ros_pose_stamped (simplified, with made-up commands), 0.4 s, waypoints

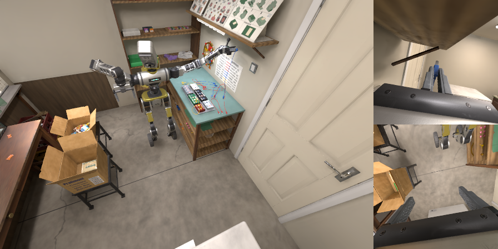R 370 -283 1192, 0 0 -100, 0 100 0, 110. L 309 709 1405, 95 1 32, 1 -100 0, 11. Base. Camera 1380 -213 1882, -62 27 -73, 38 92 2
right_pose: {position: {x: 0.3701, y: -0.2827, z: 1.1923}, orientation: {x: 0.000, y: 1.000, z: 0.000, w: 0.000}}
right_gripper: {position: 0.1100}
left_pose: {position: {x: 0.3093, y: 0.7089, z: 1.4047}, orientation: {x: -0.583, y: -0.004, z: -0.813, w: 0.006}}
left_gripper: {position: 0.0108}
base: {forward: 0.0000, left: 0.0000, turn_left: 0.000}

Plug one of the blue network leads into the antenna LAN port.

right_pose: {position: {x: 0.3702, y: -0.2828, z: 1.1922}, orientation: {x: 0.000, y: 1.000, z: 0.000, w: 0.000}}
left_pose: {position: {x: 0.3092, y: 0.7089, z: 1.4049}, orientation: {x: -0.583, y: -0.004, z: -0.813, w: 0.006}}
left_gripper: {position: 0.0001}
base: {forward: -0.0002, left: 0.0000, turn_left: 0.000}
